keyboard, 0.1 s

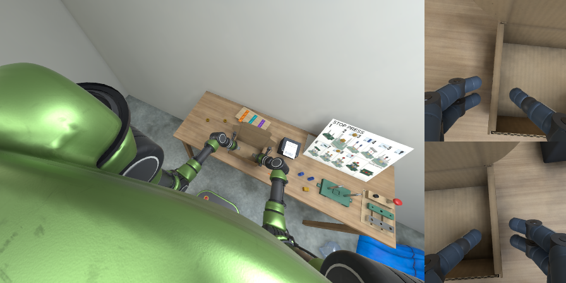R 325 911 317, 20 91 38, 89 0 -46, 34, tips 0 -26 146, 12 25 146, -12 25 146. L 138 911 413, 19 91 37, 89 0 -46, 34, tips 0 26 145, 12 -25 147, -12 -25 147. Base. Camera 981, 0 90 44, 100 0 0

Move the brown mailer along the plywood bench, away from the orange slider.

R> f1 x1 L> f1
